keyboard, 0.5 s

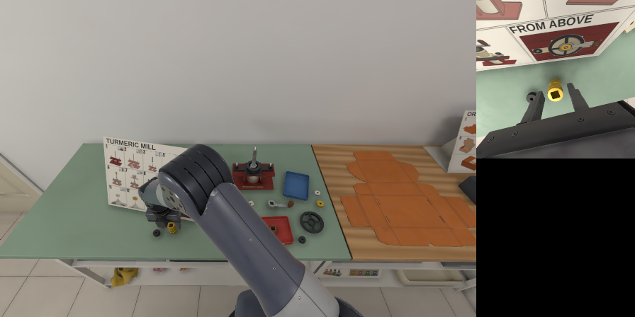R -251 733 362, 0 100 0, 100 0 -3, 48. Base. Camera 780, 0 71 70, 100 0 0

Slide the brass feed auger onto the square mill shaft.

> x36
